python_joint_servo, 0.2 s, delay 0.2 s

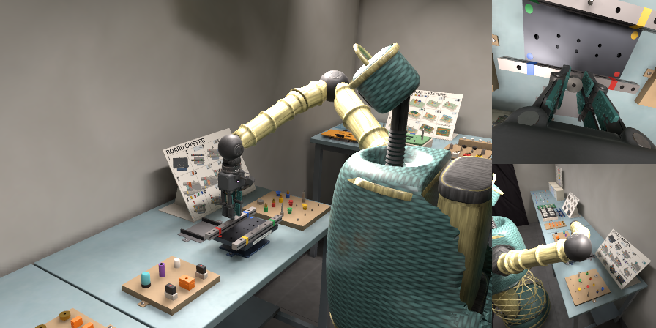R joints 125 36 58 120 -69 -69 -101, 611 -83 96, 0 0 -100, 12 99 0, 23. Torso joints 574. Base. Camera -265 1153 783, 52 -79 -32, -83 -55 0
arm.servo_j([2.186, 0.628, 1.010, 2.094, -1.204, -1.204, -1.761])
arm.gripper.move(0.023)
torso.move(0.574)
base.move(0.000, 0.000, 0.000)

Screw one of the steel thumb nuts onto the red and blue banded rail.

arm.servo_j([2.179, 0.625, 1.002, 2.097, -1.216, -1.193, -1.756])
arm.gripper.move(0.000)
